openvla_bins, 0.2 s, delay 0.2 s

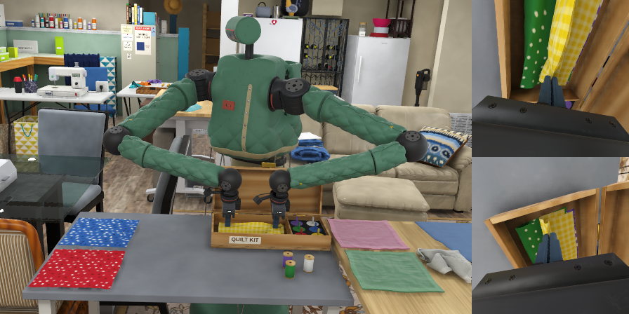R -32 258 1858, -5 84 55, -1 -55 84, 2. L 155 265 1864, -5 84 55, -1 -55 84, 2. Base. Camera 836, 5 -96 -28

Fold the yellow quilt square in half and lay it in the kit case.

128 134 121 123 128 127 4 128 135 122 120 128 128 4 128 128 128
